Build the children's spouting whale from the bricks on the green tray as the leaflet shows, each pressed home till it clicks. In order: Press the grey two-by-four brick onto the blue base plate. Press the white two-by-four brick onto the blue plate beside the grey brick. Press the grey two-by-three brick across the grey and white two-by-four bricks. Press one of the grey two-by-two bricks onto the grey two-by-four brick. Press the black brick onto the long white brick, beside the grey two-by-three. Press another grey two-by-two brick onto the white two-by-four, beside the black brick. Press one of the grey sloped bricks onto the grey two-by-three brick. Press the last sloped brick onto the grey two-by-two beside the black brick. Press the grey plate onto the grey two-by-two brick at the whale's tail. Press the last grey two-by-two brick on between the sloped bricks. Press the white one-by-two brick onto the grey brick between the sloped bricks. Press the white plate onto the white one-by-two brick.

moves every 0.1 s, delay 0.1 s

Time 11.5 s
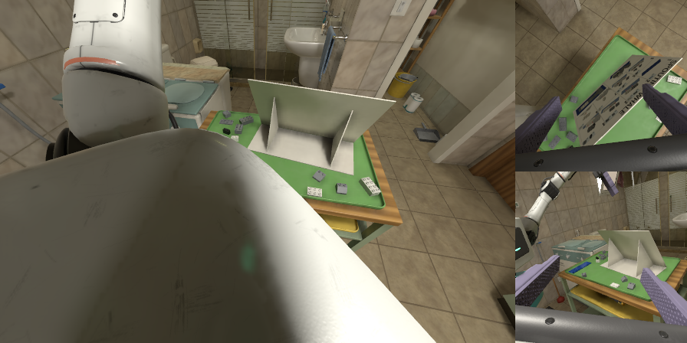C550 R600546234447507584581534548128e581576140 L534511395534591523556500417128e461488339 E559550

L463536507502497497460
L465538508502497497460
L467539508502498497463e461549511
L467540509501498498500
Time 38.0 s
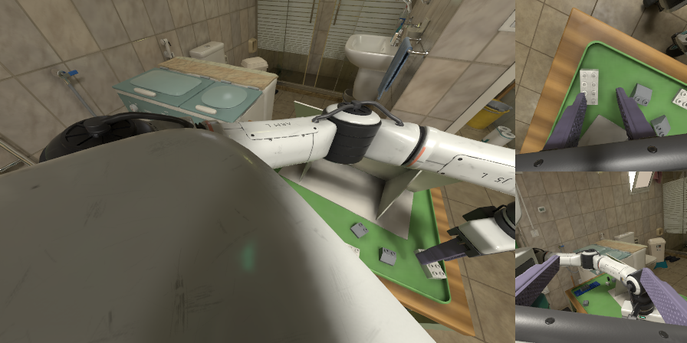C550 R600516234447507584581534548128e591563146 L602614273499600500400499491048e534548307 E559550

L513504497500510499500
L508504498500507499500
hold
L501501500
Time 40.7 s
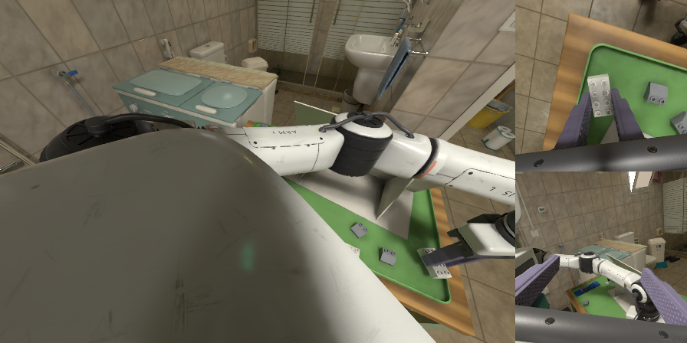C550 R600516234447507584581534548128e591563146 L604617272500600500400500502030e536549301 E559550

L456478506500483500500
L453479510499481501500
L454482513499481502500
L456484515500481502500e477501531
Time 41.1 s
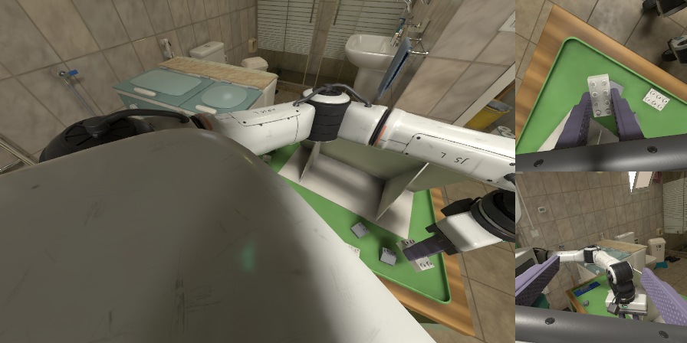C550 R600516234447507584581534548128e591563146 L585608276502600500403502476030e527547320 E559550

L458485516500481502500
L460486518500481501500e474491529
L461488520500481501500e473484528
L462489520500481502500e472491525
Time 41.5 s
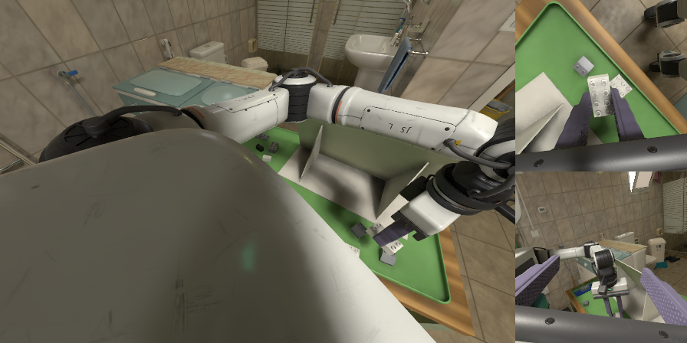C550 R600516234447507584581534548128e591563146 L568601283501600501413501450030e516546334 E559550

L464489520500481502500e472495522
L465490520500481501500e470495521
L466491520500481501500e469498519
L468491521500481501500e467497518
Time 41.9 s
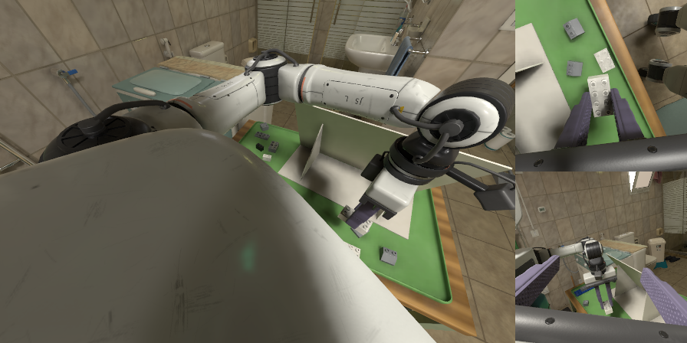C550 R600515234447507584581534548128e591562146 L552596292500600501431501428030e503542345 E559550

L468493522500481501500
L469493522500481501500
L470493522500481501500
L471494522500481501500
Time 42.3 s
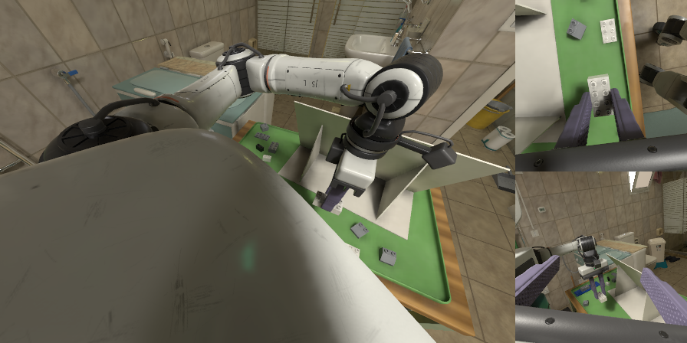C550 R600516234447507584581534548128e591563146 L538593302500600501455500411030e488541352 E559550

L471494523500481500500
L471495523500482500500
L472496523500482501500
L472497523500481501500
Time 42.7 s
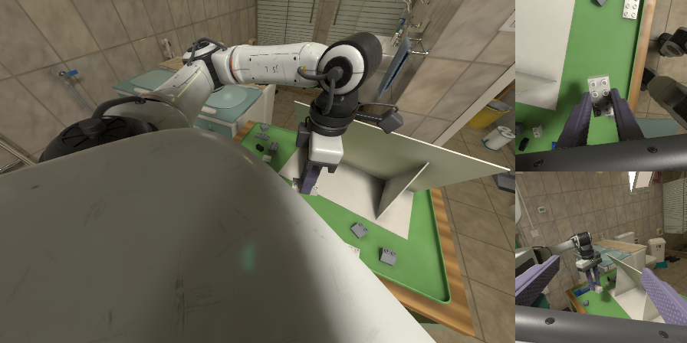C550 R600516234447507584581534548128e591563146 L526591312500600500482500402030e470540356 E559550

L472498523500481501500
L473498524500482500500
L473499524500482500500
L474500524500481501500
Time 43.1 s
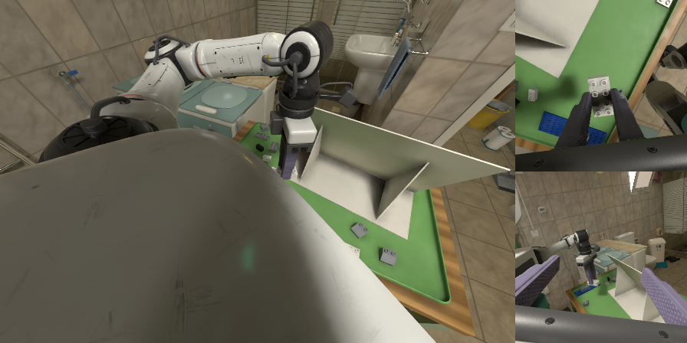C550 R600516234447507584581534548128e591563146 L514590323500600500510500401030e451539356 E559550

L474501525500481501500
L474502525501481500500
L474504525501482500500
L474506526500482500500
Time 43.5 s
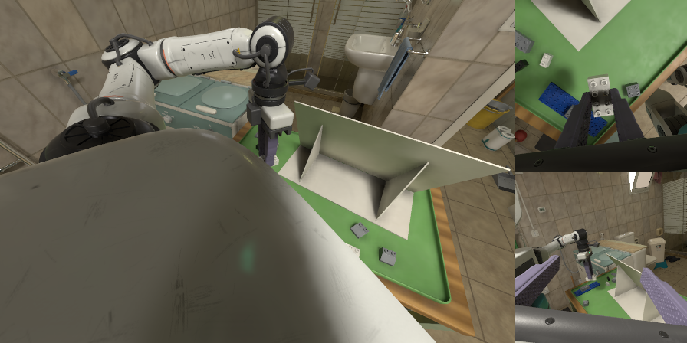C550 R600516234447507584581534548128e591563146 L502591333500600500538500408030e433538351 E559550

L475508526500481500500
L475510526501481500500
L476513526501481500500
L477517525500482500500
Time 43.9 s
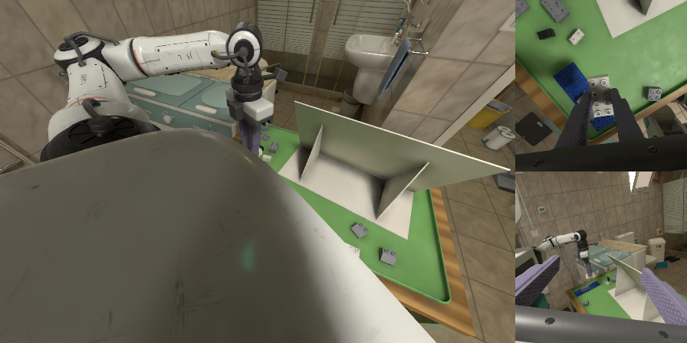C550 R600516234447507584581534548128e591563146 L491595345500600500563500422030e418535343 E559550

L479523522500482500500
L482528520501481500500
L488529515501483500500
L493527508501487500500
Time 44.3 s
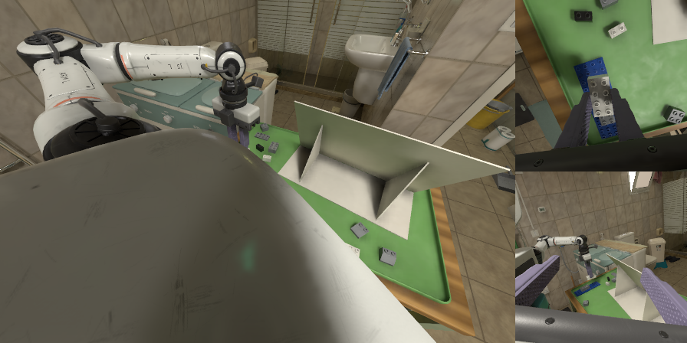C550 R600516234447507584581534548128e591563146 L483605354500600499582499443030e411533337 E559550

L496521504501490500500
L498515502500493500500
L500508500
L501503500500499500500
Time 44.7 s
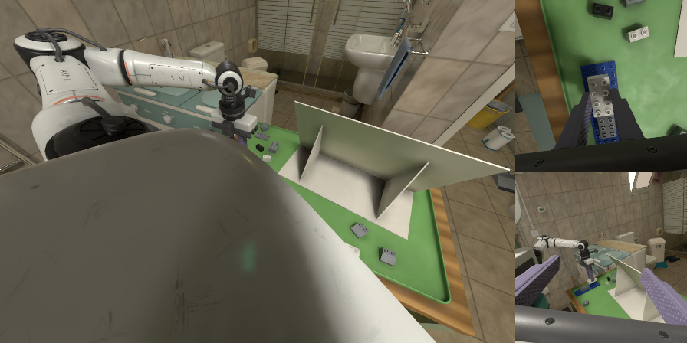C550 R600516234447507584581534548128e591563146 L481614356500600500589500455030e410532337 E559550

hold
hold
L500503499e499504500
L499506499
